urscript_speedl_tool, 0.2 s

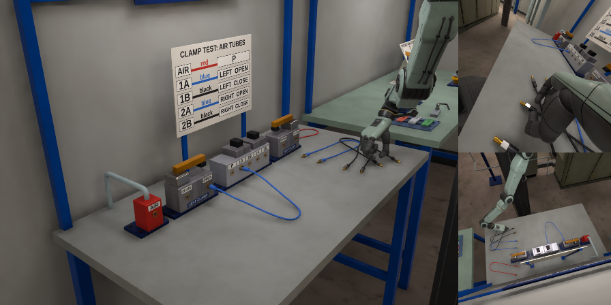R 564 669 1524, 7 99 -13, -89 0 -45, 11, tips 22 35 129, 23 78 130, 8 52 90, -13 49 80. Base. Camera 689, -1 38 92, 100 2 0

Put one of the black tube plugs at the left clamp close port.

speedl(in_tool([-0.011, 0.015, 0.070, -0.04, 0.02, 0.25]), a=5)
rq_move(230)
set_thumb([0.000, 0.000, 0.000])
set_index([0.000, 0.000, 0.000])
set_middle([0.000, 0.000, 0.000])
set_ring([0.000, 0.000, 0.000])
set_base([0.000, 0.000, 0.00])
